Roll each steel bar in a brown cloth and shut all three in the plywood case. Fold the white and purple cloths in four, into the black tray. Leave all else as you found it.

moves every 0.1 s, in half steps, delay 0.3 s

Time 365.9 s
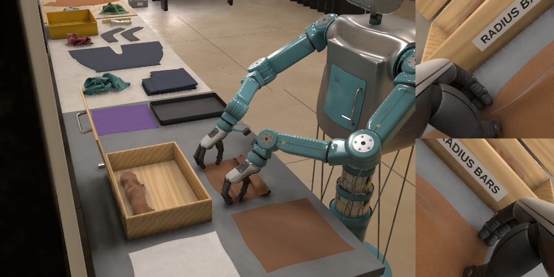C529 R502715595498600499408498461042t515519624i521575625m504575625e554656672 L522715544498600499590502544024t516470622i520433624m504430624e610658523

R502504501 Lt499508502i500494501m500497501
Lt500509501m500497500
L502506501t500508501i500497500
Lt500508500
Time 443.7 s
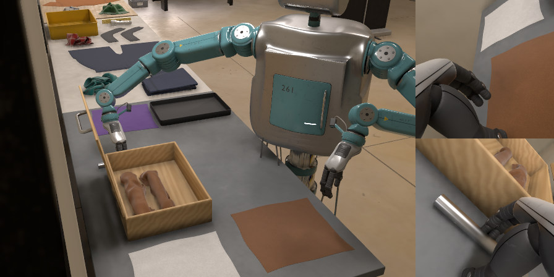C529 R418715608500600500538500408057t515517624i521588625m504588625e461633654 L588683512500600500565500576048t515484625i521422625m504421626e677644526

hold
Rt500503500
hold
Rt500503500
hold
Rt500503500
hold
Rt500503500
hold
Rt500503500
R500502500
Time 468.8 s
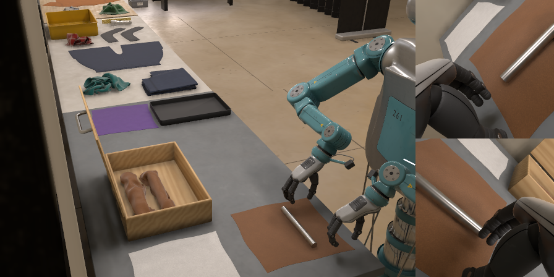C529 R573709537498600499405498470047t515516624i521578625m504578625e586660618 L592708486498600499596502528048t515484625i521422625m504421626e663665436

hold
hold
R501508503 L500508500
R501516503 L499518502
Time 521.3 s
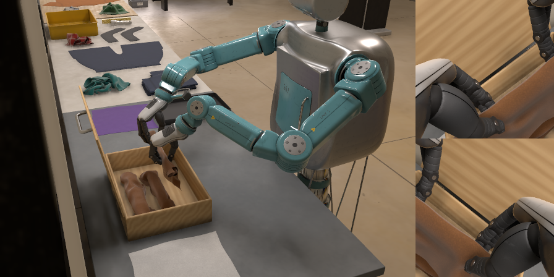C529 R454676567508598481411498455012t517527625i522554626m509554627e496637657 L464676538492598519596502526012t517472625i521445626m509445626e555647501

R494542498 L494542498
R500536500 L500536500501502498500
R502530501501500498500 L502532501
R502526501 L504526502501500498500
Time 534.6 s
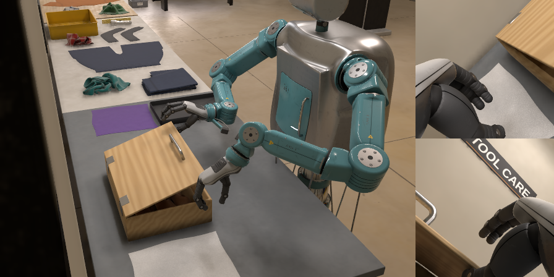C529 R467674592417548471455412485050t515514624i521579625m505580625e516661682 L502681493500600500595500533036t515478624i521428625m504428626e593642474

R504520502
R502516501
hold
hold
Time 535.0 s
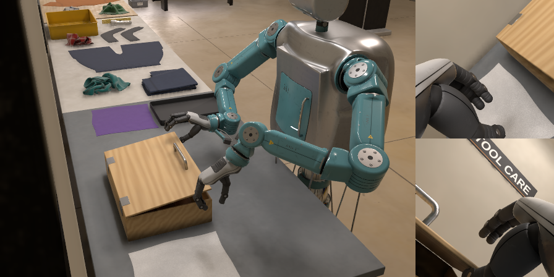C529 R469684593417547471455412485050t515515624i521579625m505580625e519665682 L502680493500600500595500533036t515478624i521428625m504428626e593642473

hold
R502502501
R504504502
R506506502t500502500
R506504502
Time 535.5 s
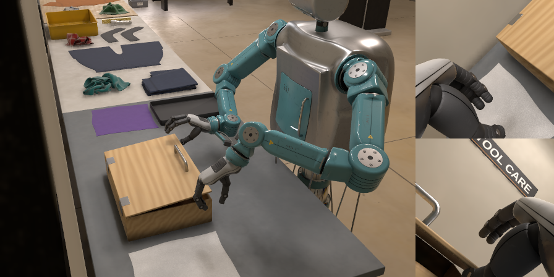C529 R469685593417547471455412485050t515515624i521579625m505580625e520665681 L502680493500600500595500533036t515478624i521428625m504428626e593642473

R504504502
R504504500t501502500
R506502500
R507502503
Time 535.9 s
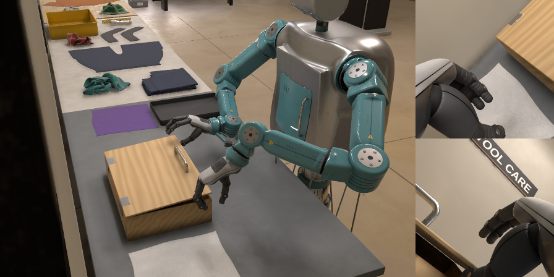C529 R470687593417547471455412485050t515514625i521579625m505580625e520666682 L502680493500600500595500533036t515478624i521428625m504428626e593642473

R506502502
R506502502
R506502502
R506502502t500503500
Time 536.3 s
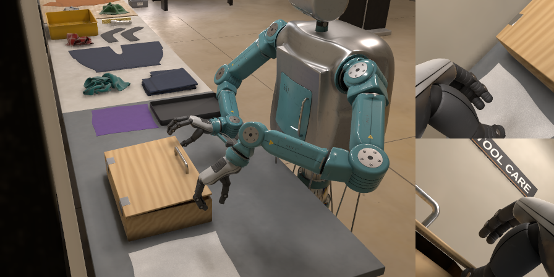C529 R471687593417547471455412485051t516514625i521579625m505580625e521666682 L502681493500600500595500533036t515478624i521428625m504428626e593642473

R506502502
R506502502
R504502502t499501499
R504504500
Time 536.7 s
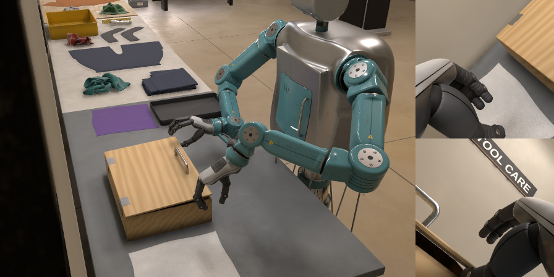C529 R472688594417547471455412485049t516515625i521579625m505580625e522667682 L502680493500600500595500533036t515478624i521428625m504428626e593642473

R504504500t499500499
R504504502t499499500
R502506501t499498500
R502508501
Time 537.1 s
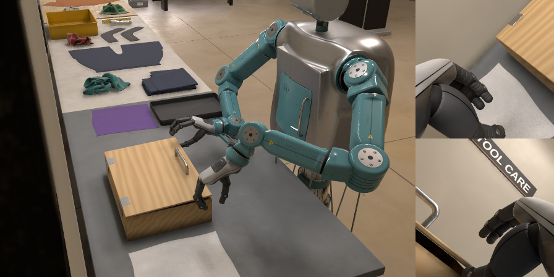C529 R473688594417547471455412485048t515517624i521579625m505580625e522667682 L502680493500600500595500533036t515478624i521428625m504428626e593642473

R502508501t500499500
R504506502
R507506503
R511504505
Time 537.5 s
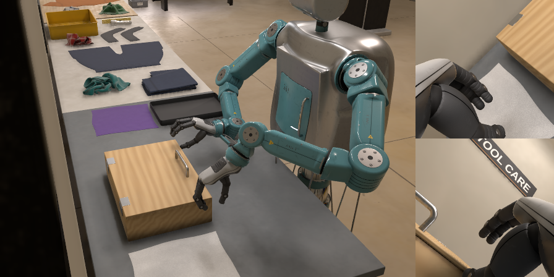C529 R474690594417547471455412485050t514515624i521579625m505580625e522667682 L502680493500600500595500533036t515478624i521428625m504428626e593642473

R517502507
R521502507
hold
R504500502
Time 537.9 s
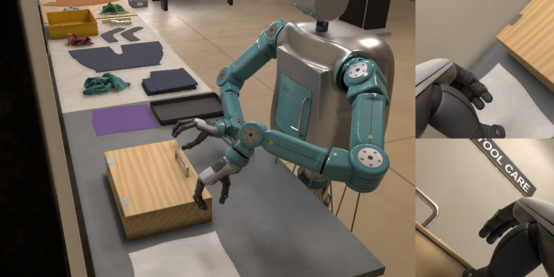C529 R476691595417547471455412485050t514515624i521579625m505580625e524668683 L502680493500600500595500533036t515478624i521428625m504428626e593642473

hold
hold
R504476500504500491500t501502500i500499500e489488506 L496494505
R509452499506502481500t501506500i500496500m500499500e482478512 L492490508
R508446497508502475500t501501500i500499500m499500500 L489488511500502500500
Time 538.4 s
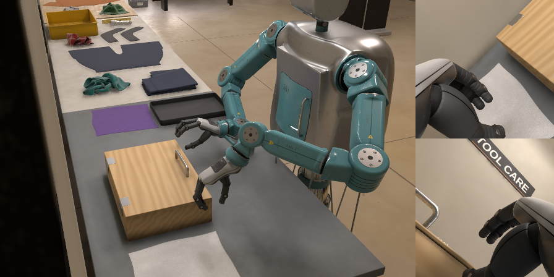C529 R478691596417547471455412485050t514515624i521579625m505580625e524668683 L502680493500600500595500533036t515478624i521428625m504428626e593642473

R507450494509502473500t500505500i500496500m500498500 L488490512
R504458491508502475500t500499500i501499500 L488492514
R501466487508500475500t500502500i500498500m500499500 L486494514500502500500
R493472482509500473500t500508499i500494499m500497500 L483496515
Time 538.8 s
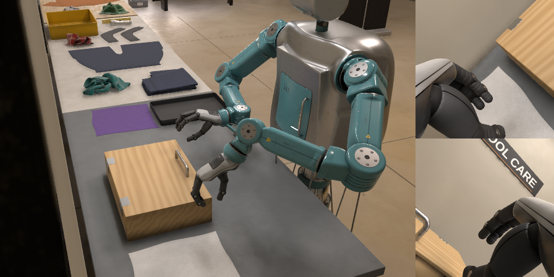C529 R480681595426562475441422481045t515518624i521577625m504579625e521664685 L500678495500600500595500532036t515478624i521428625m504428626e590642474

R485476474511502470500t500501500i500498500m500496500 L481496514
R475482466511502468500t500503500i500497500m500499500e463484450 L479498515
R466484457509502469500t500498501i500501501m500499501e459480442 L478498517499502502500
R461488453509502469500i500499500 L476500516
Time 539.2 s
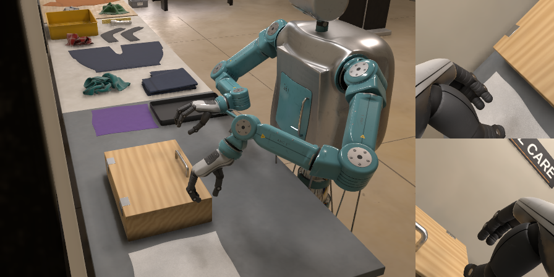C529 R479675592439577480427436476036t515523623i521572625m504576625e516662680 L496677498500600500595500531036t515478624i521428625m504428626e586643476

R461490453509502469500t500504500i500496500m500497500 L473500517
R464494457510500472500t500501500i500499500m500499500 L473500519500502500500
R465498459509500473500t500499500i500501500m500498500 L470498520
R465500459507500473500 L468498519
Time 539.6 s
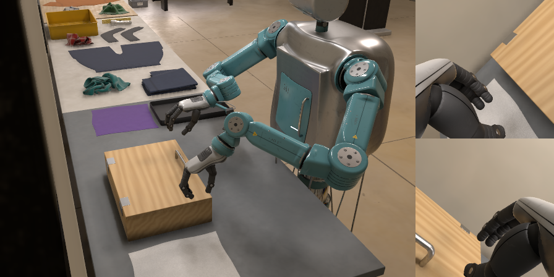C529 R473674583456589486415454474037t515521624i521572625m504575626e509659670 L492677501499600500595501530036t515478624i521428625m504428626e582644478

R463502459506502474500 L466498518499502502500
R463506459506502474500 L464500519
R464510457506500474500m500499500e487470443 L463500521
R464512457506500474500 L462500523
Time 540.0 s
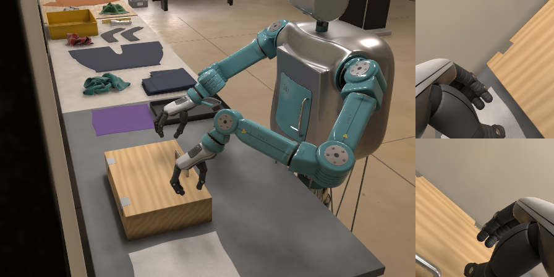C529 R466674575476597493407474472036t515522624i521572625m504573626e505655657 L485677505499600500596501529036t515478624i521428625m504428626e575645482

R464512461507502477500 L463498521499502502500
R478510475504502486500 L477500514
L491500505
hold
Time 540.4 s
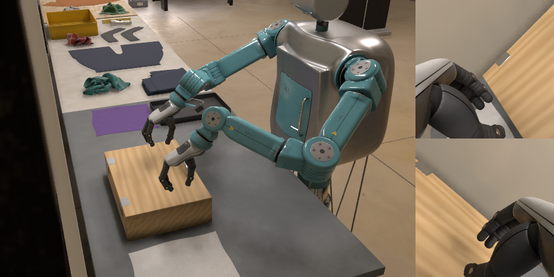C529 R459676566495600498404494472036t515521624i521572625m504572626e502649645 L477677510499600500596501528036t515478624i521428625m504428626e568644487

hold
R500500500
B500503501
B501512502
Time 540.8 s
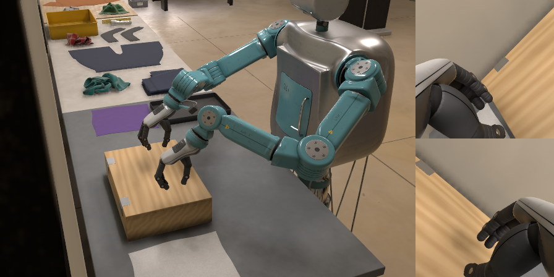C529 R457677564498600499404498472036t515521624i521572625m504572626e502647640 L475677511498600499596502528036t515478624i521428625m504428626e565644489

B503524504
B504536506
B505547508
B505554509
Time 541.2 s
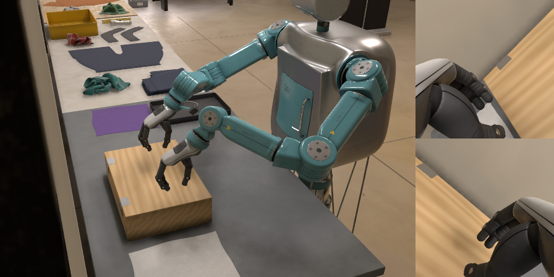C529 R459677558498600499404498472036t515521624i521572625m504572626e503647634 L477676505498600499596502528036t515478624i521428625m504428626e567644483

B505559510
B506560510
B506559510
B505556510
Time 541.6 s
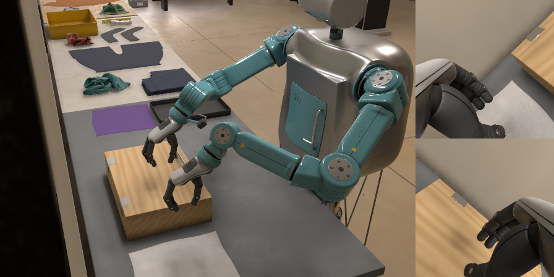C529 R465677535498600499405498470036t515521624i521572625m504572626e507647616 L484677482498600499595502531036t515478624i521428625m504428626e574644466

B505550509
B504541507
L498500504 B503530505
B502518503
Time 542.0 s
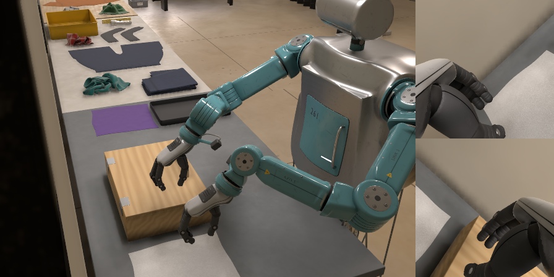C529 R474677505498600499406498467036t515521624i521572625m504572626e513647587 L495677453498600499594502533036t515478624i521428625m504428626e585644440

hold
hold
hold
hold
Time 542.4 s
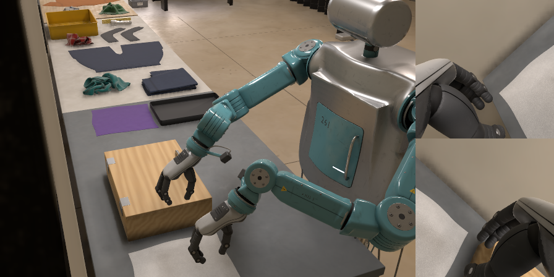C529 R479677492498600499406498465036t515521624i521572625m504572626e517647571 L500677440498600500594502535036t515478624i521428625m504428626e592644425

hold
hold
hold
hold
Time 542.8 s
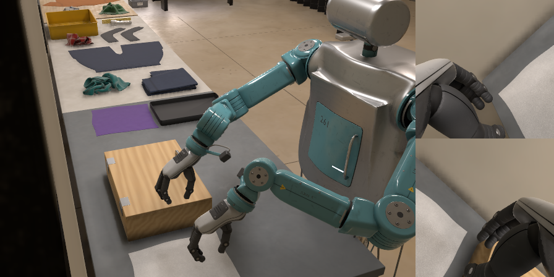C529 R478677492498600499406498465036t515521624i521572625m504572626e517647572 L500677441498600499594502535036t515478624i521428625m504428626e591644426

hold
R496530498 L494530498
R493560497 L491560496
R492572499 L489574495m500501500
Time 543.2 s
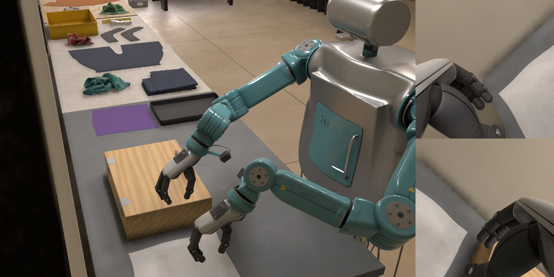C529 R478677492498600499406498465036t515521624i521572625m504572626e517647571 L500677441498600499594502535036t515478624i521428625m504428626e591644426

R493566497 L489566495
R494562498 L491562496
R494558498500502500500 L493558497
R494554500 L493554497500502500500
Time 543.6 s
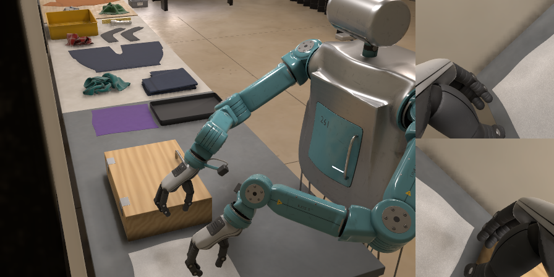C529 R477690492499600499406498465036t515521624i521572625m504572626e520652571 L498690440499600499594502535035t515478624i521428625m504428625e592649428

R494550500 L493550497
R494546498 L493546497
R496542498 L492542499
R496538498 L494538498
